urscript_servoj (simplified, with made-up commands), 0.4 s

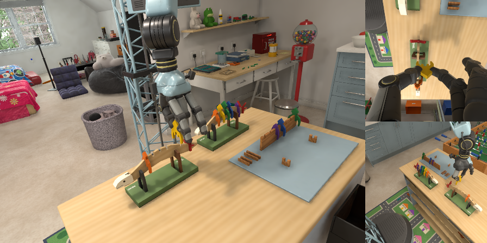R joints 26 68 -12 85 28 28 -54, 673 -408 214, 4 0 -100, 100 -3 4, 16, tips 0 -21 174, 30 95 176, 0 18 177, -30 94 176. Torso joints 926. Camera 1201 -792 542, -71 55 -44, 65 75 -10
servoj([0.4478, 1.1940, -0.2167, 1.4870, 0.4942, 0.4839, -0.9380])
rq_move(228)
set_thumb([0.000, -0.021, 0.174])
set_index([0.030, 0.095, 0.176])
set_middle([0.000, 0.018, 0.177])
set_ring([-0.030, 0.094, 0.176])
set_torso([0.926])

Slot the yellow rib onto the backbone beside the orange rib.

servoj([0.5451, 1.2441, -0.2360, 1.3901, 0.4830, 0.5339, -1.0017])
rq_move(253)
set_thumb([0.000, 0.001, 0.163])
set_middle([0.000, -0.020, 0.156])
